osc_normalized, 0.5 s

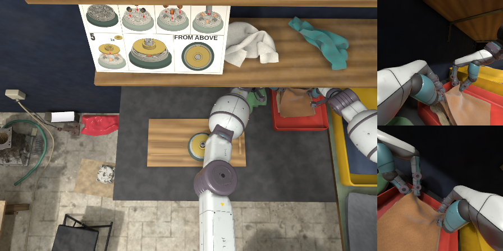R 1030 -79 50, 8 1 -100, 98 20 8, 0, tips 21 51 151, 30 69 154, 6 68 152. L 1026 39 66, 2 -73 -68, -88 31 -37, 0, tips 22 -47 154, 30 -64 155, 6 -60 154. Base. Camera 458 383 1209, 25 5 -97, 19 -98 0

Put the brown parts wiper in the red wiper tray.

[0.007, 0.000, 0.002, 0.003, -0.011, 0.000, 1.00, -0.002, -0.006, 0.006, 0.000, 0.000, 0.000, 0.000, 0.000, 0.000, 0.004, 0.001, -0.006, -0.002, 0.001, 0.006, 1.00, 0.000, 0.000, 0.000, 0.000, 0.000, 0.000, 0.000, 0.000, 0.000, 0.000, 0.000, 0.000]
